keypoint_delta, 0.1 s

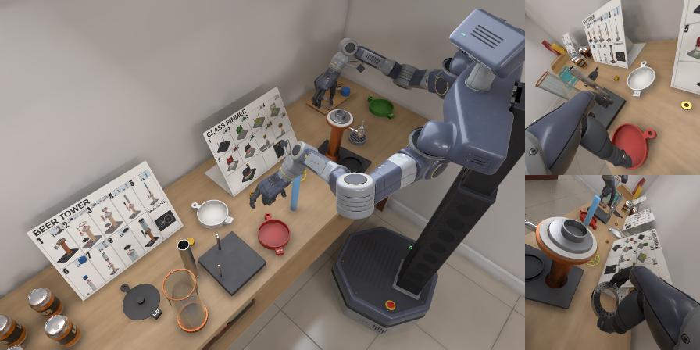R 272 975 1267, 0 100 0, -77 0 -64, 69, tips 16 7 124, 23 90 125, 6 91 126, -10 43 56, -22 42 51. L 21 1025 768, 0 100 0, 94 0 34, 96, tips 15 13 123, 24 -105 125, 7 -106 125, -10 -41 66, -22 -39 59. Base. Camera 1196, 0 76 65, 100 0 0

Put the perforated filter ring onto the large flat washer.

R507458473490499492514500509t500515499i499487500m500498500r500499500l500500500 L500500500t500501500i500498499r500500500l500500500 B500500500
